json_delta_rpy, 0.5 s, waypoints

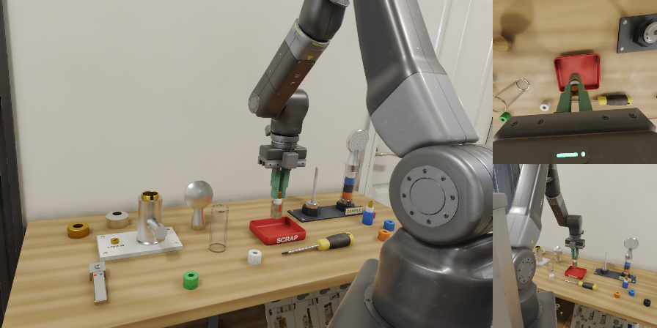R 434 -279 116, 0 0 -100, -55 -83 0, 11. Base. Camera 91 495 415, 48 -84 -26, -85 -51 8

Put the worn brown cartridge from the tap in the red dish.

{"arm": {"position": {"x": -4.9, "y": -4.9, "z": -4.6}, "rotation": {"roll": -0.2, "pitch": 0.1, "yaw": 0.0}, "grip": 0.00}}
